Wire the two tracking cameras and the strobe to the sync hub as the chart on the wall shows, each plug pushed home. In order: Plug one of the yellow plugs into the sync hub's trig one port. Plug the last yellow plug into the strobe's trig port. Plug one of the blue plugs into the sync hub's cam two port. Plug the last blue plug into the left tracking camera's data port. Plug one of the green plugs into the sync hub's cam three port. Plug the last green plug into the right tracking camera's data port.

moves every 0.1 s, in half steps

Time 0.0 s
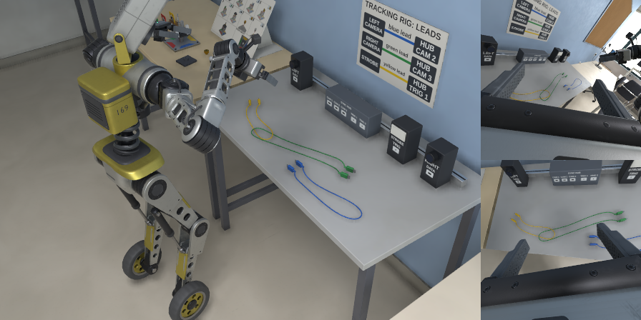C540 R504720615547573549572500430110e460708525 L434718704594507465469471410110e341773722

hold
B500500496
B500500487
B500500475
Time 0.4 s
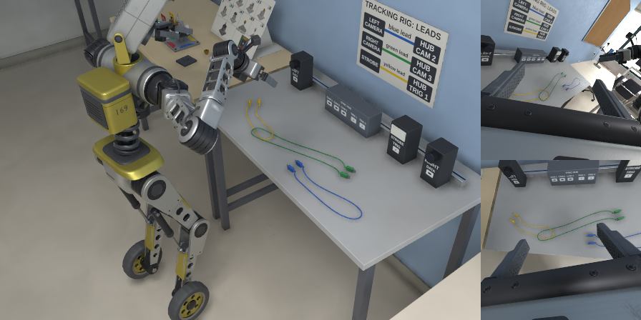C540 R504720612549573548570500428110e458708523 L436718702593507463466471411110e342773723

R499500498 B500500462
L502500499 B500500451
R499500498 B500500441
B500500434
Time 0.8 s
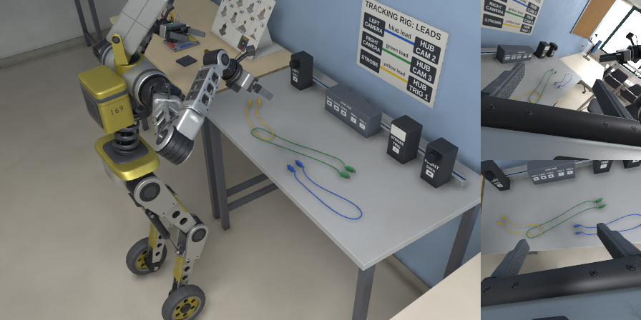C540 R500720594556573540558500418110e442708514 L448718693586507449453471417110e357773728

L499500498 B500500429
B500500426
R499500498 B500500424
B500500426
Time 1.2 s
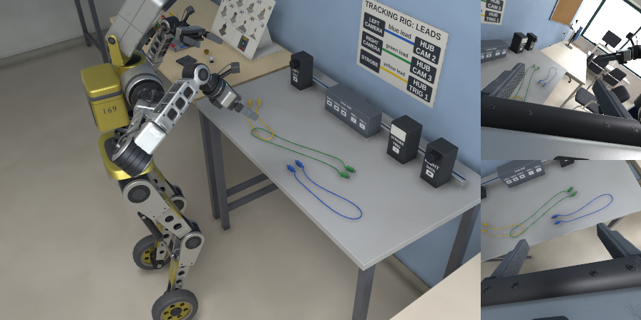C540 R490720568563573526538501407110e416708504 L462718677572507431435471430110e381773732

L500500500 B500500430
B500500436
B500500443
R503500501 B500500453
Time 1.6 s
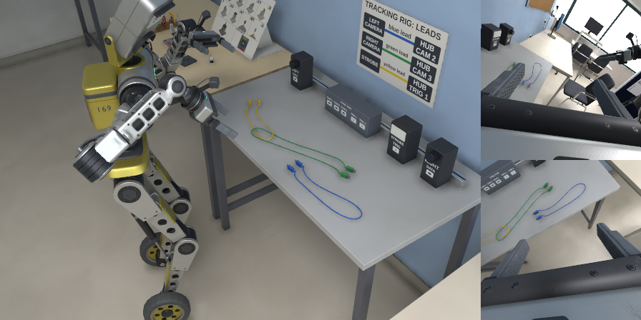C540 R478720550567573514520501402110e391708501 L470718662558507419423471443110e402773731

B500500464
L501500502 B500500477
R501500502 B500500489
L499500503 B506500498
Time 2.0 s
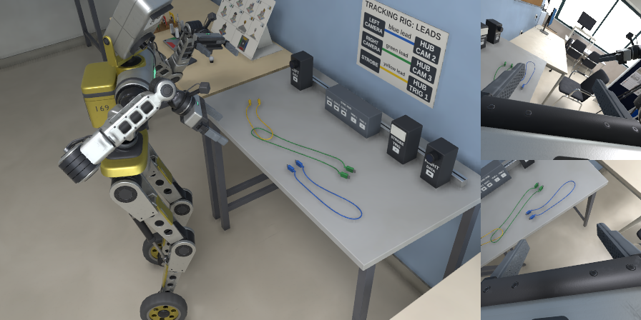C540 R473720545568573510514501401110e382708501 L472718657553507415420471448110e410773729

B519500501
B535500501
B548500500
B555500499
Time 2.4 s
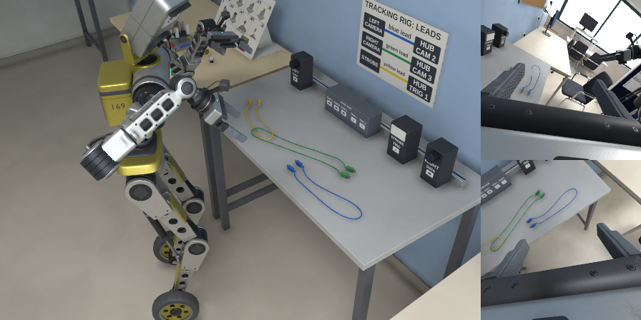C540 R490720547568573510514500401110e396708502 L488718660553507416420471447110e423773731

B556500499
B553500500
B545500500
B532500500
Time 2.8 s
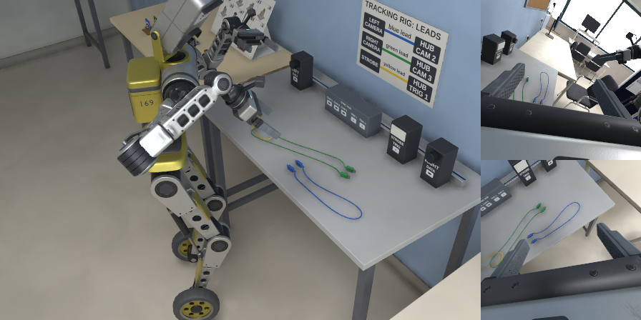C540 R512720549567573510514501401110e419708504 L511719662553507415420470448110e446773733

B516500500
B503500505
B498500517
B498500533
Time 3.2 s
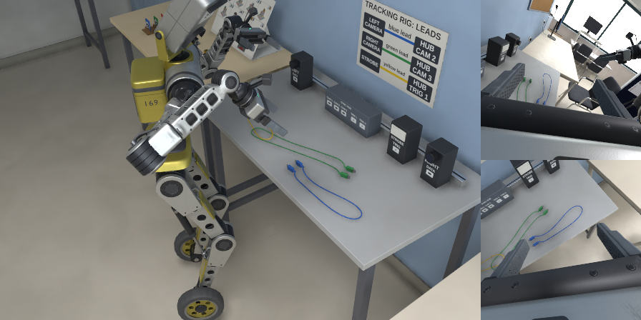C540 R516720552567573512517501402110e425708505 L510718665556507417422471445110e448773734

R503500503 B500500547
R503500503 L501500504 B501500558
L499500503 B501500566
R501500502 B500500569
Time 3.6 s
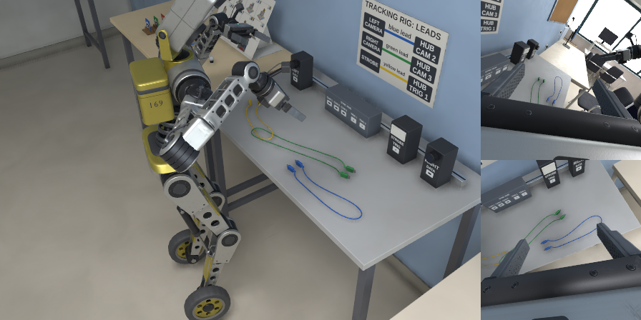C540 R529720570564573524535501406110e447708506 L503718680570507429433470432110e429773736

B500500568
B500500562
B500500552
R499500498 B500500539
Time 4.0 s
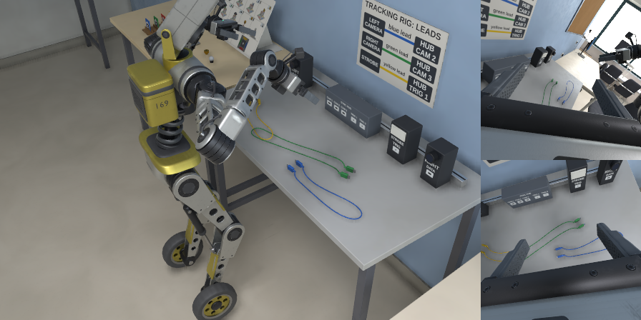C540 R538720590559573535551500414110e470708513 L493718693581507442446470421110e409773735

B500500524
R499500498 L502500499
R499500496
L501500497
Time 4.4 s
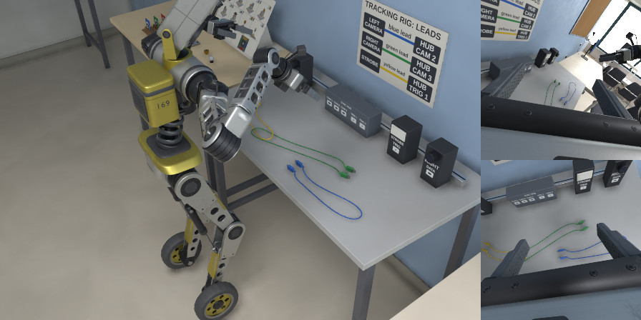C540 R538720592558573537553500415110e474708514 L491718694583507444448471420110e405773734

R500500500
hold
hold
hold
R510508516500496500500
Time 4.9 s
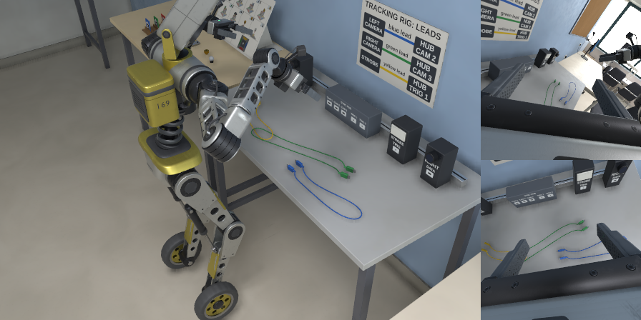C540 R538720592558573537553500415110e474708514 L491718694583507444448471420110e405773734

R523518537500492500492
R541534564500488500500
R554546585500484500491
R554554598500480500500
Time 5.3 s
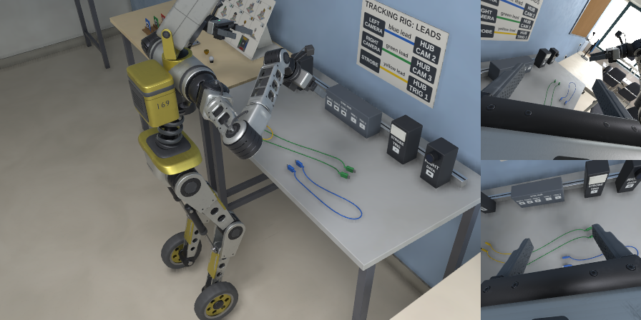C540 R546726605554573542561501420096e491710519 L491718694583507444448471420110e405773734

R550556604500478500494
R541556602499478498500
R534556600499478498494
R523554600500478500500e572558577
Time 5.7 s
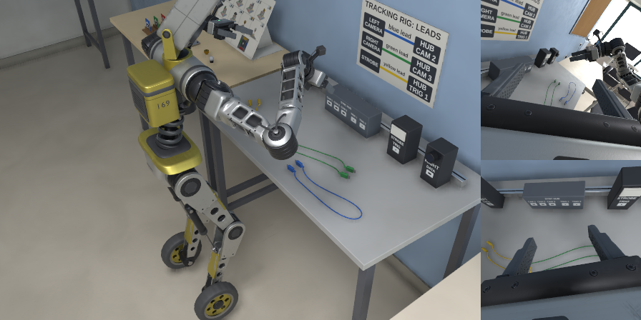C540 R556739627546573550573500432084e516725534 L491718694583507444449471420110e405773734

R514556599500478500494
R505554595499478498500
R495556592499478498495
R486556591499478498500
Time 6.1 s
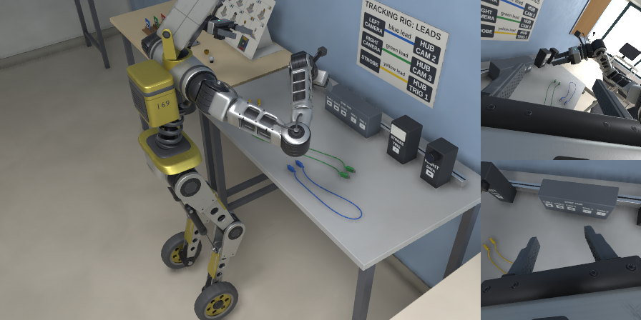C540 R557751648537574556583500445073e527735550 L491718694583507444448471420110e405773734

R478556590500476500494
R466554587500476500500
R459554584500478500494
R450554582500478500500
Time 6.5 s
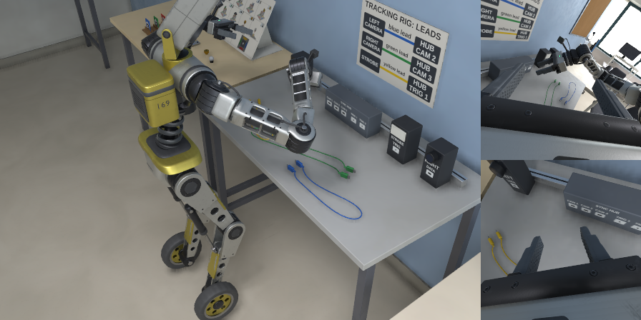C540 R552761665528574561591500458061e531744565 L491718694583507444448471420110e405773734

R441556581500478500494
R429556579500478500500
R421554577500478500500
R412556576500478500500
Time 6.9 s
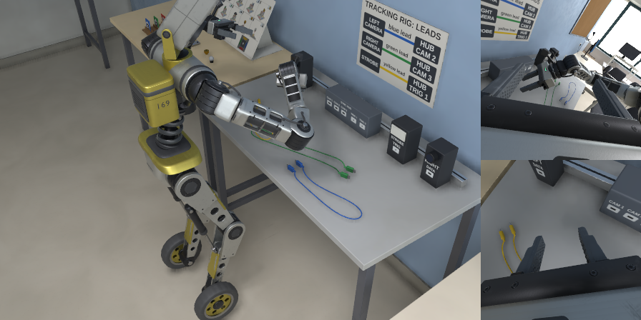C540 R536775685516574565597500476055e531753579 L491718694583507444448471420110e405773734

R405556574500478500500e485532568
R395554571500478500500e481532570
R386554568500478500503e472536573
R381554566500480500500e464538573
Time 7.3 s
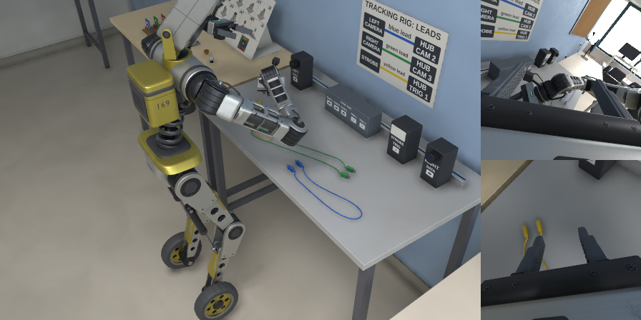C540 R513787701505575566600500492058e526760595 L491718694583507444448470420110e405773734

R385548560500482500496
R409536543500486500500
R442522528500490500500
R473510513500494500506
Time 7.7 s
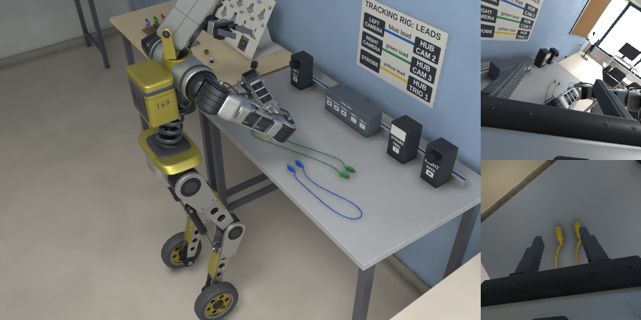C540 R494795711498575566600500503058e519766607 L491718694583507444448471420110e405773734

hold
hold
hold
hold
hold
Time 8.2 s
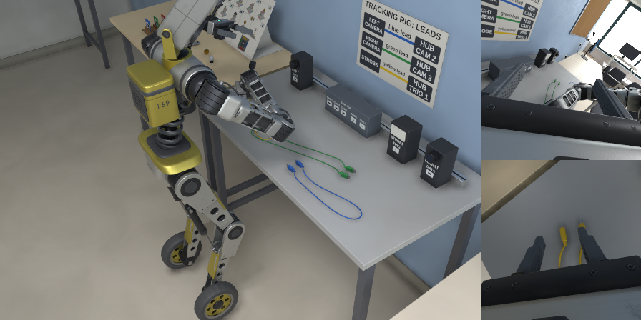C540 R493796711497575566600500504054e518766608 L491718694583507444448471420110e405773734

R500512506500500500486
R499524515500500500472
R498534520
R498538520
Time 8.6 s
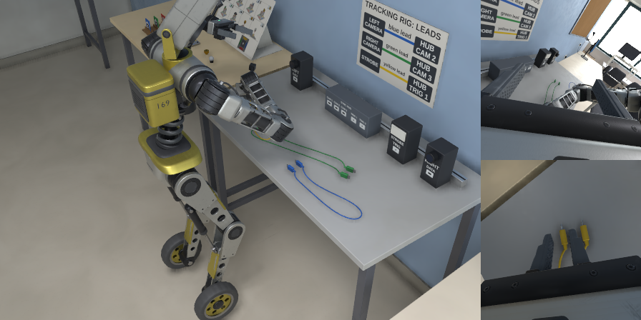C540 R492800714497575566600500504026e517767610 L491718694583507444448470420110e405773734

R500536513
R500528506500500500486
R501518502
R500510500
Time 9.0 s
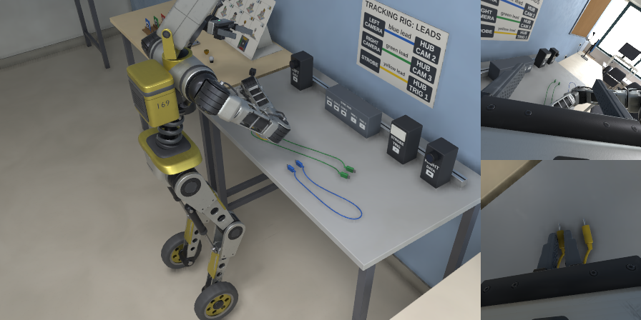C540 R492807716497575566600500504012e515769610 L491718694583507444448471420110e405773734

R500504500
hold
R500500500
R500500500500500500488
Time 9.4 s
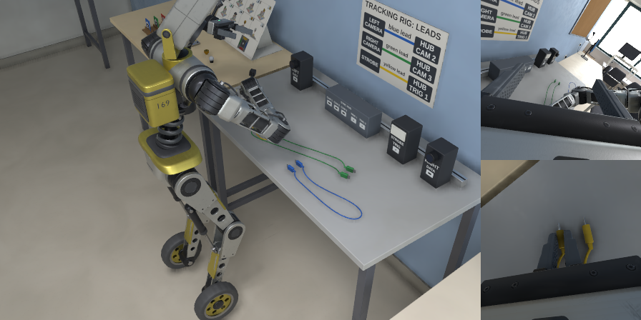C540 R492807716497575566600500504012e514769610 L491718694583507444448471420110e405773734

hold
hold
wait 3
R500490500
R502478499
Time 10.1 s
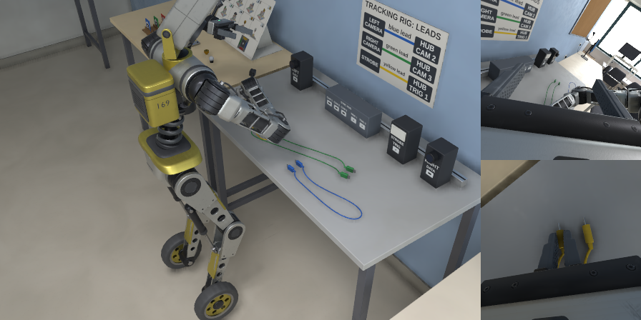C540 R492807716497575566600500504011e514769610 L491718694583507444448471420110e405773734

R512464492500504500500
R527454480500510500500
R553450463500518500500
R576452449500526500500
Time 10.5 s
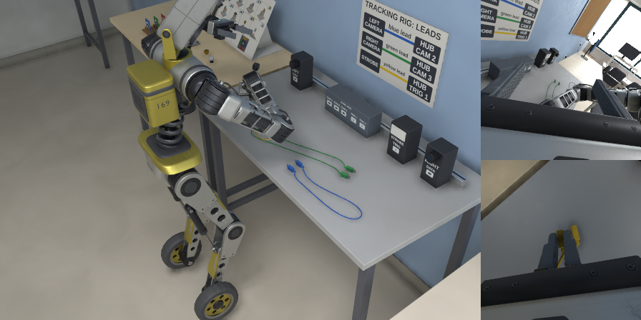C540 R499797711502575566600500497011e518767607 L491718694583507444448471420110e405773734

R589460438500530500500
R593464433500532500500
R593468433500534500500
R593472433500534500500e522480440
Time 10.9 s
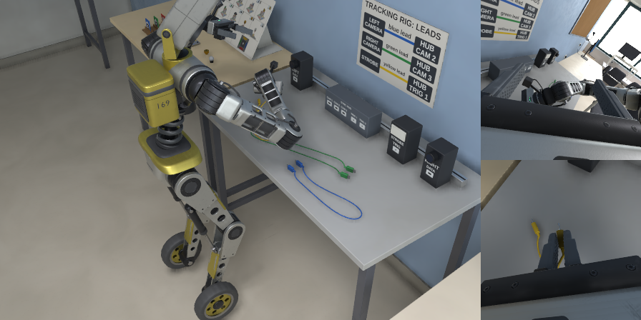C540 R519789697518575564596500473011e524764593 L491718694583507444448471420110e405773734

R595478432500534500500
R595482432500534500500
R595486432500534500500
R593490431498532501500
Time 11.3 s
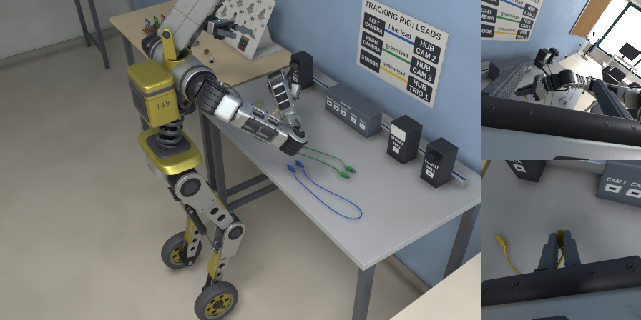C540 R539785682533574558586500450011e527760580 L491718694583507444448471420110e405773734

R595494430498532501500
R595498430499534498500
R593502431499534498500
R592506429500534500500
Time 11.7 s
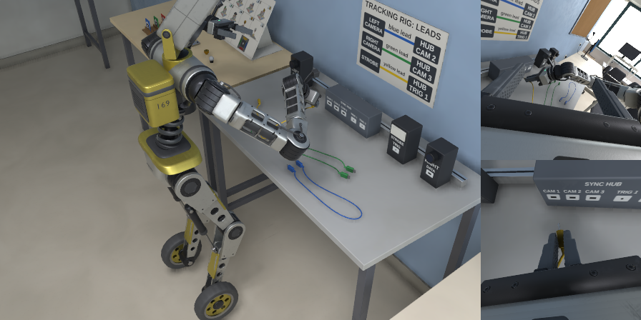C540 R560784667547575547571500430011e527757570 L491718694583507444448471420110e405773734

R592512429500532500500
R588518435500530500500
R574528452500524500500e498494488
R557538470499518498500e498502501
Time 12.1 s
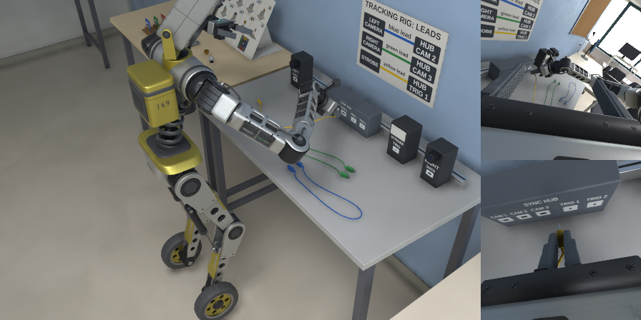C540 R578788653555575536554501416011e526755565 L491718694583507444448471420110e405773734

R539544489499510498500e497510509
R523544505
R513530508
R508518506
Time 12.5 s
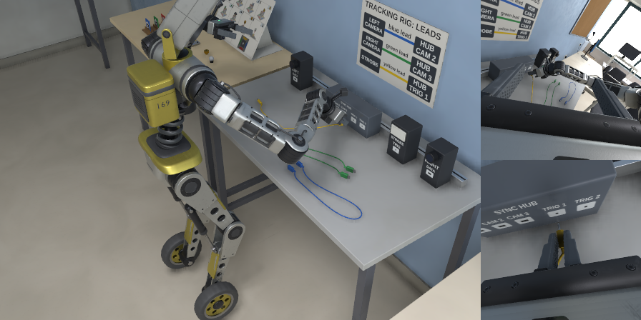C540 R585797652557575533550500414011e525757567 L491718694583507444448471420110e405773734

hold
hold
hold
hold
R505500503
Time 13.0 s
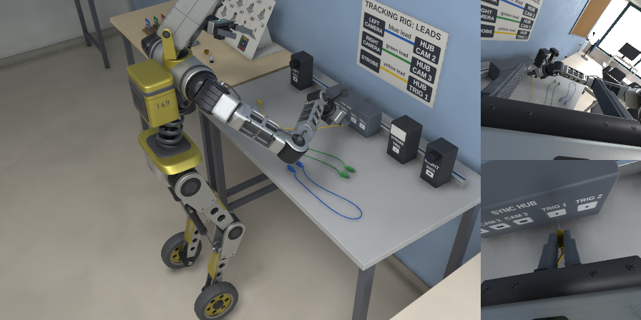C540 R585798653557575534551500414011e525758568 L491718694583507444448471420110e405773734

R508500504
R508498506
R508500506
R508500506
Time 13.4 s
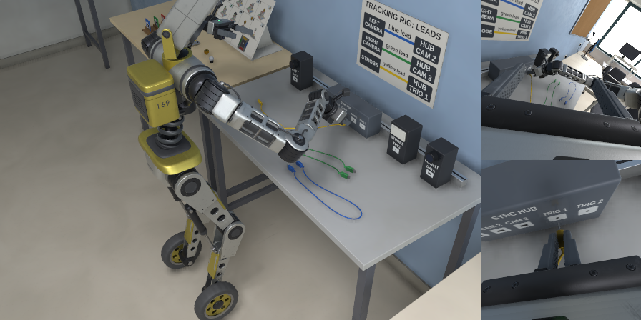C540 R587797654557575533550500414011e526758569 L491718694583507444448471420110e405773734

R508500506
R508500506
R508500506
R508500504
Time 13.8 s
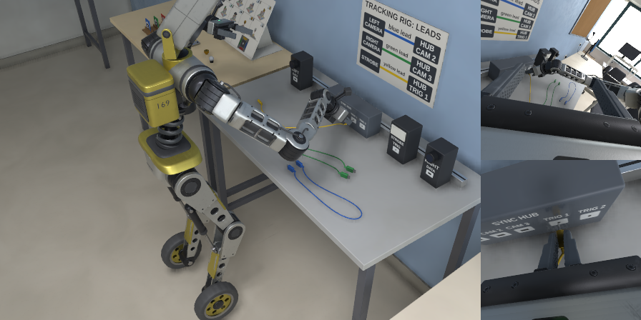C540 R589798655557575534551500414011e526758571 L491718694583507444448471420110e405773734

R509500503
R508500506
R511500507
R511500507
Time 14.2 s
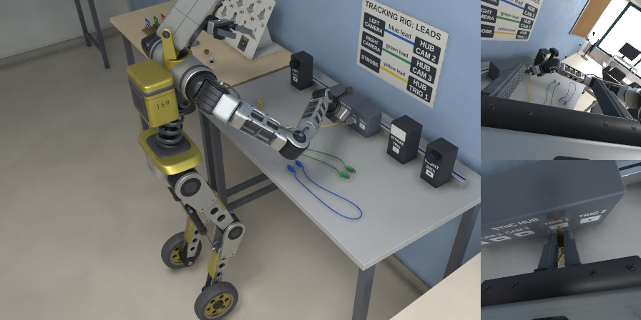C540 R590798656557575533550500414011e527757573 L491718694583507444448471420110e405773734

R511500507
R513500508
R516500509
R516498509
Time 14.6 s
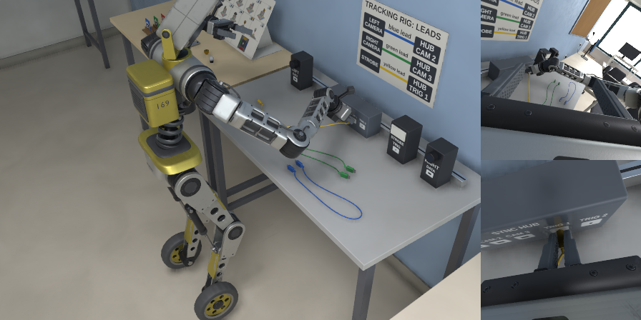C540 R591798656557576533550500414011e527757574 L491718694583507444448471420110e405773734

hold
R508498506
R505498503
R503498501
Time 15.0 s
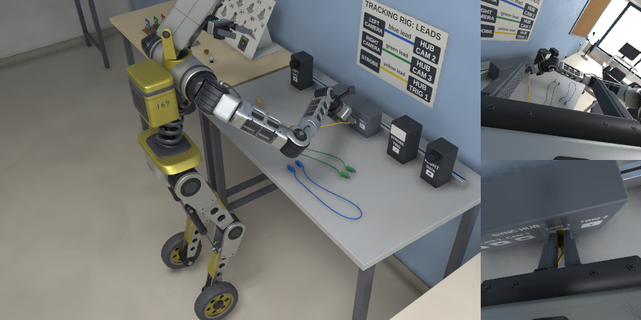C540 R592798657557576533550500414011e527757575 L491718694583507444448471420110e405773734

R500498500
R497498499
hold
hold
